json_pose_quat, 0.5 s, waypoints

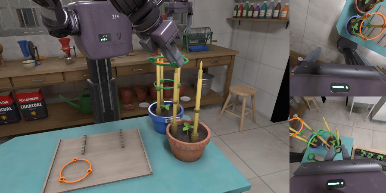R 677 -53 1201, 2 64 -77, 100 -4 -1, 24. L 354 268 1239, 0 0 -100, 0 -100 0, 110. Base. Camera 1044 -395 1324, -76 49 -42, 56 83 -4
{"right": {"position": [0.677, -0.053, 1.201], "rotation": [0.237, -0.679, -0.651, -0.243], "gripper": 0.024}, "left": {"position": [0.354, 0.268, 1.239], "rotation": [0.000, 1.000, 0.000, -0.001], "gripper": 0.110}, "base": [0.000, 0.000, 0.000]}

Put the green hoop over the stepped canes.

{"right": {"position": [0.680, 0.047, 1.197], "rotation": [0.243, -0.667, -0.662, -0.240], "gripper": 0.014}, "left": {"position": [0.354, 0.269, 1.239]}}
